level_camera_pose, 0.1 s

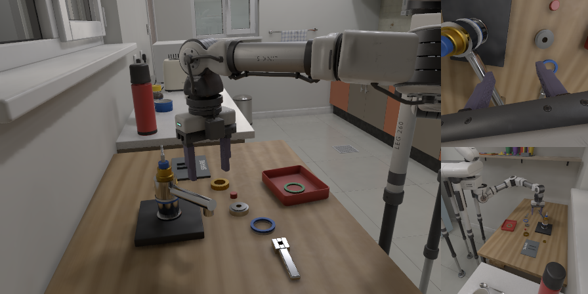R -36 281 620, 0 100 -1, 86 0 51, 66. Base. Camera 413, -2 35 94, 100 5 0
R491570405500600499586500551066 B500500500

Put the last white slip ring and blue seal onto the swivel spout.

R501579403500600500587500549066
